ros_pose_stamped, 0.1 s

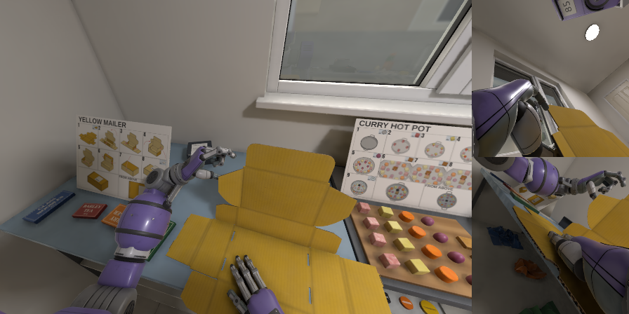R 286 4 727, 30 27 -91, 67 62 41, 31, tips 56 103 75, 27 144 96, 4 154 101, -18 145 97. L 495 110 1004, 26 -95 -18, -4 17 -98, 40, tips 14 -9 117, 15 -85 118, 6 -43 75, -10 -40 66. Base. Camera 183 20 1282, 78 19 -60, 24 -97 0
right_pose: {position: {x: 0.2861, y: 0.0042, z: 0.7272}, orientation: {x: 0.392, y: 0.896, z: 0.188, w: 0.087}}
right_gripper: {position: 0.0309}
right_thumb: {thumb_x: 0.0558, thumb_y: 0.1034, thumb_z: 0.0750}
right_index: {index_x: 0.0268, index_y: 0.1443, index_z: 0.0957}
right_middle: {middle_x: 0.0040, middle_y: 0.1543, middle_z: 0.1005}
right_ring: {ring_x: -0.0178, ring_y: 0.1453, ring_z: 0.0968}
left_pose: {position: {x: 0.4948, y: 0.1095, z: 1.0040}, orientation: {x: -0.102, y: 0.761, z: -0.635, w: 0.088}}
left_gripper: {position: 0.0398}
left_thumb: {thumb_x: 0.0144, thumb_y: -0.0094, thumb_z: 0.1168}
left_index: {index_x: 0.0150, index_y: -0.0851, index_z: 0.1182}
left_middle: {middle_x: 0.0063, middle_y: -0.0432, middle_z: 0.0745}
left_ring: {ring_x: -0.0098, ring_y: -0.0401, ring_z: 0.0658}
base: {forward: 0.0000, left: 0.0000, turn_left: 0.000}

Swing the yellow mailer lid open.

right_pose: {position: {x: 0.2817, y: 0.0018, z: 0.7113}, orientation: {x: 0.389, y: 0.906, z: 0.152, w: 0.068}}
right_gripper: {position: 0.0164}
right_thumb: {thumb_x: 0.0545, thumb_y: 0.1033, thumb_z: 0.0762}
right_index: {index_x: 0.0267, index_y: 0.1379, index_z: 0.1028}
right_middle: {middle_x: 0.0059, middle_y: 0.1406, middle_z: 0.1138}
right_ring: {ring_x: -0.0166, ring_y: 0.1372, ring_z: 0.1051}
left_pose: {position: {x: 0.4514, y: 0.1108, z: 1.0073}, orientation: {x: -0.077, y: 0.768, z: -0.632, w: 0.067}}
left_gripper: {position: 0.0397}
left_thumb: {thumb_x: 0.0158, thumb_y: -0.0100, thumb_z: 0.1167}
left_index: {index_x: 0.0153, index_y: -0.0848, index_z: 0.1174}
left_ring: {ring_x: -0.0098, ring_y: -0.0401, ring_z: 0.0659}
base: {forward: -0.0002, left: -0.0001, turn_left: 0.000}
